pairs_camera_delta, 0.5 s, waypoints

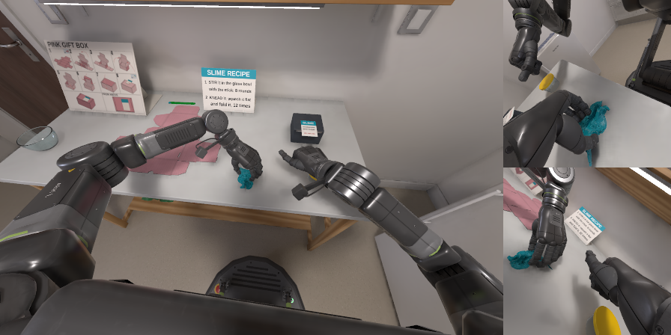R 141 4 548, -9 31 95, -29 -92 28, 0, tips 54 100 78, 23 46 56, 5 45 53, -12 42 47, -29 44 50. L -22 27 618, 1 59 81, -89 -36 28, 39, tips 15 -19 124, 21 -72 126, 4 -74 125, -12 -70 121, -28 -72 109. Base. Head 7 50. Camera 1332, -1 -58 -81

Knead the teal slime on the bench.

R: position x=+0 y=+0 z=+0 thumb thumb_x=+0 thumb_y=+0 thumb_z=+0 index index_x=+0 index_y=+2 index_z=+0 middle middle_x=+0 middle_y=+2 middle_z=-1 ring ring_x=+0 ring_y=+1 ring_z=-1 little little_x=+0 little_y=+0 little_z=+0 | L: position x=-1 y=+1 z=+2 rotation rx=+0.1 ry=-0.2 rz=+0.2 grip=-39 thumb thumb_x=+1 thumb_y=-23 thumb_z=-4 index index_x=+0 index_y=+18 index_z=-3 middle middle_x=+0 middle_y=+10 middle_z=-2 ring ring_x=+0 ring_y=+9 ring_z=+0 little little_x=+0 little_y=+9 little_z=+0 | base forward=+0 left=+0 turn_left=+0.0
